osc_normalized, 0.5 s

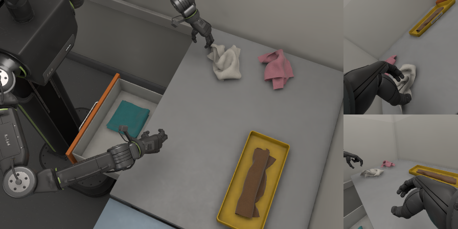R 514 -65 1002, -30 64 -71, 91 42 0, 30, tips 13 18 105, 20 61 105, 5 61 105, -8 34 55, -18 33 50. L 511 391 985, 2 -2 -100, -100 4 -2, 39, tips 13 -14 104, 20 -64 106, 5 -65 105, -8 -33 56, -18 -33 50. Base. Camera 806 -534 2172, -20 42 -88, 91 41 -1

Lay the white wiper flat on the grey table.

[0.000, 0.000, 0.000, 0.000, 0.000, 0.000, 0.25, 0.000, 0.000, 0.000, 0.000, 0.000, 0.000, 0.000, 0.000, 0.000, 0.000, 0.000, 0.000, 0.000, 0.000, 0.000, -0.054, 0.123, -0.075, -0.234, -0.179, 0.403, 0.34, 0.000, -0.015, 0.000, 0.000, 0.024, 0.000, 0.000, 0.023, 0.000, 0.000, 0.000, -0.006, 0.000, 0.000, 0.000, 0.000, 0.000, 0.000]
